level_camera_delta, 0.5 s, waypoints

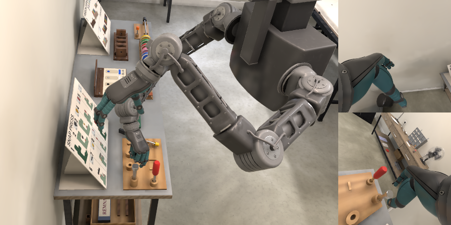R 9 1164 1031, -13 99 -11, 67 0 -74, 27, tips 15 17 124, 15 76 125, 7 43 74, -10 40 66. L -49 678 754, 0 100 0, 90 0 43, 96, tips 15 12 123, 21 -106 124, 4 -106 125, -13 -107 122. Base. Camera 1319, 8 65 75, 99 -12 0

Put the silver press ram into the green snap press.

R498522494499499500501t500500500i500500500m500500500r500500500 L500500500 B500500500
